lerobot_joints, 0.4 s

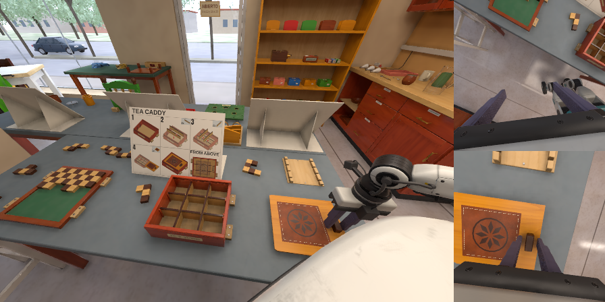R joints 81 123 -107 135 -105 69 -130, 171 -466 31, 0 0 -100, -59 -81 0, 40. L joints -5 125 18 107 126 -90 24, 366 385 317, 0 0 -100, 0 -100 0, 128. Torso joints 360. Base. Head -29 40. Camera 145 -41 538, 67 -37 -64, -48 -88 0
{"right_j1.pos": 80.5, "right_j2.pos": 123.4, "right_j3.pos": -107.2, "right_j4.pos": 134.8, "right_j5.pos": -104.7, "right_j6.pos": 68.8, "right_j7.pos": -130.3, "right_grip.pos": 31, "left_j1.pos": -5.3, "left_j2.pos": 124.6, "left_j3.pos": 18.5, "left_j4.pos": 106.7, "left_j5.pos": 126.2, "left_j6.pos": -90.1, "left_j7.pos": 24.1, "left_grip.pos": 100, "t1.pos": 359.5, "forward.pos": 0.0, "left.pos": 0.0, "turn_left.pos": 0.0, "pan.pos": -28.6, "tilt.pos": 40.0}

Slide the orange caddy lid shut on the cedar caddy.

{"right_j1.pos": 80.5, "right_j2.pos": 123.4, "right_j3.pos": -107.2, "right_j4.pos": 134.8, "right_j5.pos": -104.7, "right_j6.pos": 68.7, "right_j7.pos": -130.3, "right_grip.pos": 0, "left_j1.pos": -5.3, "left_j2.pos": 124.6, "left_j3.pos": 18.5, "left_j4.pos": 106.7, "left_j5.pos": 126.2, "left_j6.pos": -90.1, "left_j7.pos": 24.1, "left_grip.pos": 100, "t1.pos": 359.5, "forward.pos": 0.0, "left.pos": -0.1, "turn_left.pos": 0.0, "pan.pos": -28.6, "tilt.pos": 40.0}
